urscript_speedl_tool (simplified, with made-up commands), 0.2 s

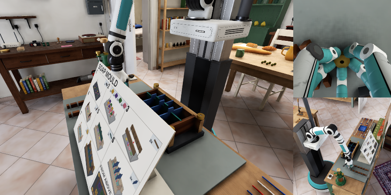R -149 410 702, 0 100 0, 74 0 -67, 20, tips 0 -17 147, 17 -6 147, 10 15 147, -12 15 146, -18 -6 146. Base. Camera 441, 0 52 86, 100 0 0

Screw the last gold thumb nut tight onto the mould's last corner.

speedl(in_tool([-0.002, 0.001, -0.043, 0.00, 0.00, 0.00]), a=5)
rq_move(246)
set_thumb([0.000, 0.000, 0.000])
set_index([0.000, 0.000, 0.000])
set_middle([0.000, 0.000, 0.000])
set_ring([0.000, 0.000, 0.000])
set_little([0.000, 0.000, 0.000])
set_base([0.000, 0.000, 0.00])
